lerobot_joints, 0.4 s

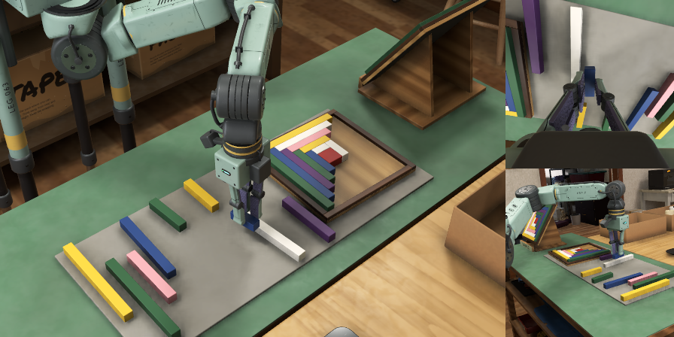R joints -53 109 86 101 -109 -91 -58, 722 10 876, 0 2 -100, 17 -99 -2, 17. Torso joints 569. Base. Camera 1419 -580 1769, -57 50 -66, 66 75 0
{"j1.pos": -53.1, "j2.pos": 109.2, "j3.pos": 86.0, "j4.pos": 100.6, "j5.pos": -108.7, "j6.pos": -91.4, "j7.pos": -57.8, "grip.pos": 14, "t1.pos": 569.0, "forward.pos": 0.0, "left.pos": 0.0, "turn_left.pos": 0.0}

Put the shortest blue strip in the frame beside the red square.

{"j1.pos": -57.7, "j2.pos": 111.3, "j3.pos": 88.4, "j4.pos": 97.7, "j5.pos": -109.8, "j6.pos": -93.0, "j7.pos": -67.8, "grip.pos": 9, "t1.pos": 570.0, "forward.pos": -0.1, "left.pos": -0.1, "turn_left.pos": 0.0}
